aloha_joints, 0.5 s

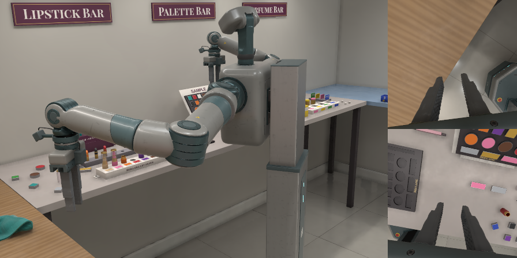R joints 144 89 -116 115 -76 115 -129, 383 -550 261, 0 0 -100, -38 -92 0, 36. L joints 108 103 -96 100 -92 102 12, 341 714 138, 0 0 -100, 26 -97 0, 36. Torso joints 685. Base. Camera -384 1532 622, 38 -89 -26, -92 -39 -3
[1.884, 1.792, -1.675, 1.742, -1.603, 1.780, 0.213, 0.28, 2.521, 1.560, -2.024, 2.007, -1.334, 2.010, -2.252, 0.28, 0.685, 0.000, 0.000, 0.000]

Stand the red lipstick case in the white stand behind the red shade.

[1.884, 1.791, -1.675, 1.742, -1.603, 1.780, 0.213, 0.28, 2.509, 1.582, -2.023, 1.989, -1.364, 2.015, -2.232, 0.28, 0.685, 0.000, 0.000, 0.000]
